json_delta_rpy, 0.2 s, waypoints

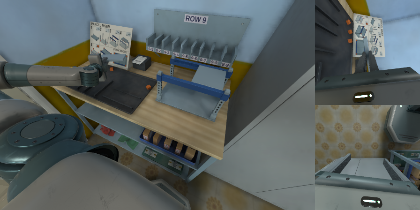R 360 -494 785, 0 0 -100, 0 100 0, 128. L 491 681 965, 75 62 -23, 18 13 97, 11. Base. Head 34 49. Camera 117 45 1318, 54 37 -75, 56 -83 0

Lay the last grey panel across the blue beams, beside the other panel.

{"right": {"rotation": {"roll": 0.0, "pitch": -0.1, "yaw": 0.0}}, "left": {"position": {"x": 48.0, "y": -84.9, "z": 28.9}, "rotation": {"roll": 1.2, "pitch": -0.9, "yaw": -28.1}, "grip": 0.00}, "base": {"forward": -0.2, "left": 0.0, "turn_left": 0.0}, "head": {"pan": -0.1, "tilt": 0.0}}
